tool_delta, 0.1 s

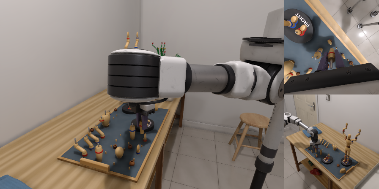R 5 381 662, 1 100 1, 66 0 -75, 21. Base. Camera 486, 0 34 94, 100 -1 0

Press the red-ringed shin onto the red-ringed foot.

R537454481500501500479
